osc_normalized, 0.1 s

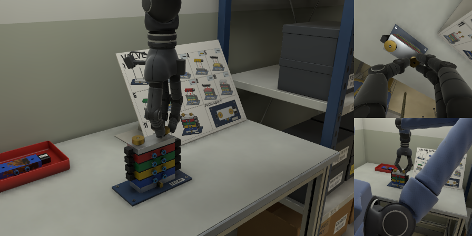R 629 -174 142, 1 0 -100, 38 -93 0, 13, tips 0 -19 176, 15 16 177, -15 18 178. Base. Camera 152 331 427, 61 -71 -36, -76 -65 0

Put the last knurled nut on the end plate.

[0.002, 0.001, 0.001, -0.003, 0.000, -0.297, 0.99, 0.000, 0.000, 0.000, 0.000, 0.000, 0.000, 0.000, 0.000, 0.000, 0.000, 0.000, 0.000]
